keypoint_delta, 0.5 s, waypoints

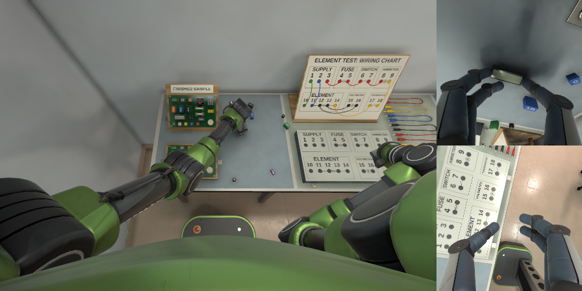R 549 646 206, 42 90 -5, 30 -19 -94, 34, tips 0 -26 145, 12 25 146, -12 25 146. L 115 869 510, 21 98 -2, -16 6 98, 37, tips 0 28 144, 12 -36 147, -12 -16 144. Base. Head 0 65. Camera 851, 0 91 42, 100 0 0

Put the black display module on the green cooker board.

R500500500499501504501499496t500499500i500500500m500500500 L436451453488503479513497515t500491499i500520496m500496501 B500500500
